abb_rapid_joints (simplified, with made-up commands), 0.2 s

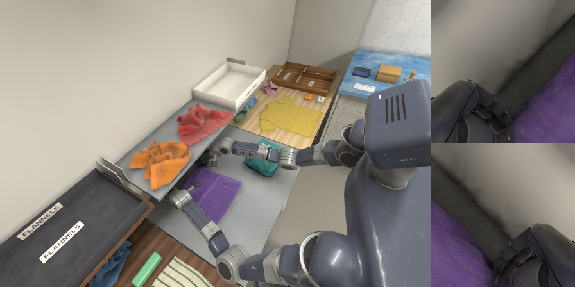R joints 9 49 -33 46 25 -42 -2, 724 -124 39, 18 4 -98, 95 26 19, 1, tips 16 41 122, 21 56 125, 4 56 124, -13 54 122, -28 56 110. L joints 10 49 -36 46 26 -42 1, 724 116 39, 18 -5 -98, -95 25 -18, 2, tips 17 -41 122, 21 -57 125, 4 -59 124, -12 -56 122, -28 -57 109. Torso joints 595. Base. Camera 181 430 978, 43 -56 -71, -84 -54 -8
T_ROB_R: MoveAbsJ [9.5,48.8,-33.2,46.3,25.3,-41.9,-1.9], v10, fine, tool0;
T_ROB_R: g_MoveTo 0.8;
T_ROB_R: Set_thumb [16.4,40.5,122.3];
T_ROB_R: Set_index [21.4,56.4,125.3];
T_ROB_R: Set_middle [4.2,56.3,123.8];
T_ROB_R: Set_ring [-12.6,53.7,121.7];
T_ROB_R: Set_little [-27.5,55.5,109.6];
T_ROB_L: MoveAbsJ [9.6,49.5,-36.0,46.0,25.9,-41.7,0.8], v10, fine, tool0;
T_ROB_L: g_MoveTo 2.1;
T_ROB_L: Set_thumb [16.5,-41.0,121.6];
T_ROB_L: Set_index [20.9,-57.2,124.6];
T_ROB_L: Set_middle [3.7,-59.0,123.8];
T_ROB_L: Set_ring [-12.4,-55.6,121.7];
T_ROB_L: Set_little [-27.6,-57.4,109.0];
Set_torso [595.1];
Set_base [0.0,0.0,0.0];

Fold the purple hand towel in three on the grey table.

T_ROB_R: MoveAbsJ [12.8,42.6,-33.3,56.1,22.5,-38.8,-1.2], v200, fine, tool0;
T_ROB_R: g_MoveTo 0.0;
T_ROB_R: Set_thumb [16.5,47.9,120.1];
T_ROB_R: Set_index [21.0,50.3,123.4];
T_ROB_R: Set_middle [4.2,55.1,123.8];
T_ROB_R: Set_ring [-12.6,52.2,121.7];
T_ROB_R: Set_little [-27.5,55.3,109.6];
T_ROB_L: MoveAbsJ [13.1,43.1,-36.1,56.0,22.1,-38.1,2.0], v200, fine, tool0;
T_ROB_L: g_MoveTo 0.0;
T_ROB_L: Set_thumb [16.5,-46.5,119.8];
T_ROB_L: Set_index [20.8,-52.6,122.9];
T_ROB_L: Set_middle [3.7,-57.1,123.9];
T_ROB_L: Set_ring [-12.4,-54.7,121.7];
T_ROB_L: Set_little [-27.5,-57.4,109.0];
Set_base [0.1,-0.1,0.0];
